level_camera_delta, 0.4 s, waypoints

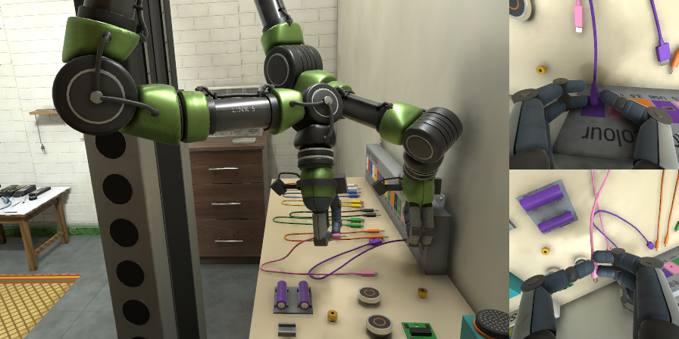R 120 321 651, 20 96 20, 30 -25 92, 0, tips 0 -8 125, 12 7 129, -12 9 130. L 299 368 716, -3 100 -7, 14 7 99, 16, tips 0 16 130, 12 -18 131, -12 -16 131. Base. Camera 1225, -1 27 96, 100 5 0

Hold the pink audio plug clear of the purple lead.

R501500500500500500500t500517487i500484489m500483489 L489481501500499501497t500500500i500504499m500501500 B500500500
